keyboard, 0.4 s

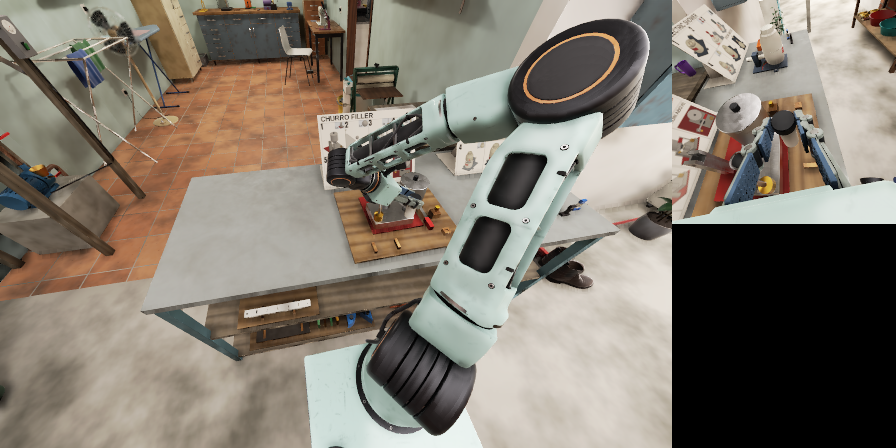R 228 456 497, 77 57 27, 33 0 -94, 36. Base. Camera 656, 0 75 66, 100 0 0

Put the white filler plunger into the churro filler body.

> a45 r12 w69 e6 x11
